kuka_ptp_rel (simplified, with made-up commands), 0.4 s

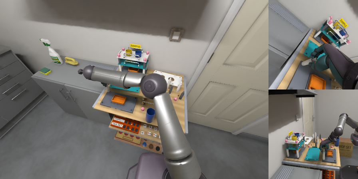R joints -37 60 51 57 97 -75 -92, 493 533 954, 4 -2 -100, 100 0 4, 11, tips 15 30 124, 24 56 125, 5 56 125, -10 43 56, -22 42 51. Torso joints 634. Base. Camera 17 178 1517, 64 19 -75, 28 -96 0

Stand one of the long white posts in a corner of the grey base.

PTP_REL {A1 0.03, A2 0.34, A3 -0.19, A4 0.39, A5 -0.27, A6 0.38, A7 0.57}
GRIP(0.0)
